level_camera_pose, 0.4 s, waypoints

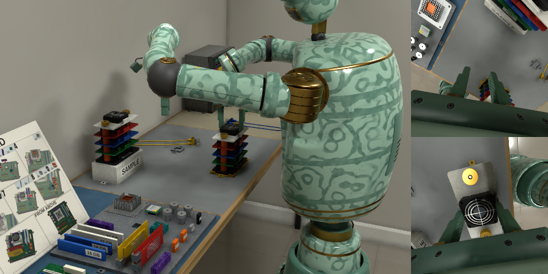R 88 549 1624, 1 100 0, 92 -1 -39, 59. L -117 455 1494, 1 100 0, 1 0 100, 36. Base. Camera 698, 0 34 94, 100 -1 0
R522637656501600500592499461059 L471614624501600500501500600036 B500500500

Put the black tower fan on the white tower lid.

R522638656502600500592499461070 L471614624500600500500500600037
